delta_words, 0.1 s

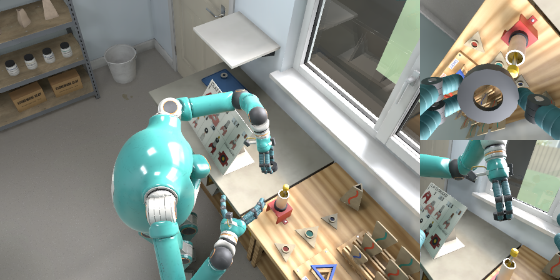R 127 1220 706, 34 7 94, 91 -29 -31, 126, tips 0 -75 146, 12 74 147, -12 74 147. L 256 1286 910, 28 90 -34, 35 24 91, 49, tips 0 33 145, 12 -34 146, -12 -33 146. Base. Camera 1665, 1 78 63, 100 -1 0

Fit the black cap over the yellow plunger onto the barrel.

R right 0 L away 1 tipaway 0 close 15t500472491i500523494m500523494 B504479490
